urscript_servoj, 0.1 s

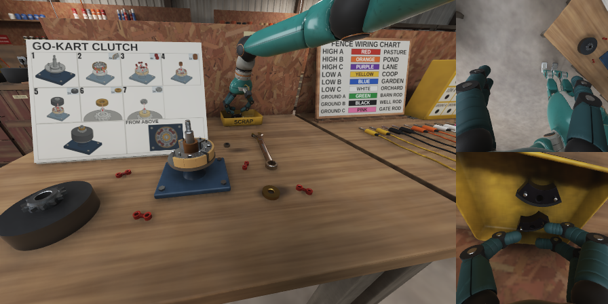R joints 68 66 -59 47 82 -65 -68, 605 -568 33, 28 -14 -95, 43 90 0, 26, tips 0 -25 131, 12 25 132, -12 12 127. L joints 131 80 -88 77 -64 115 -62, 445 356 426, 0 0 -100, 0 -100 0, 126, tips 0 75 145, 12 -74 147, -12 -74 147. Torso joints 474. Base. Head -46 30. Camera 171 -65 211, 60 -62 -50, -72 -70 0
servoj([1.1940, 1.1603, -1.0301, 0.8225, 1.4224, -1.1378, -1.1937]) # right
rq_move(202) # right
set_thumb([0.000, -0.025, 0.131]) # right
set_index([0.012, 0.025, 0.132]) # right
set_middle([-0.012, 0.012, 0.127]) # right
servoj([2.2869, 1.3895, -1.5316, 1.3366, -1.1214, 2.0038, -1.0747]) # left
rq_move(0) # left
set_thumb([0.000, 0.075, 0.145]) # left
set_index([0.012, -0.074, 0.147]) # left
set_middle([-0.012, -0.074, 0.147]) # left
set_torso([0.474])
set_base([0.000, 0.000, 0.0000])
set_head([-0.8007, 0.5187])

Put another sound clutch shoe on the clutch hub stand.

servoj([1.2061, 1.1751, -1.0256, 0.8392, 1.4213, -1.1590, -1.1882]) # right
rq_move(169) # right
set_thumb([0.000, -0.032, 0.130]) # right
set_index([0.012, 0.032, 0.131]) # right
set_middle([-0.012, 0.027, 0.129]) # right
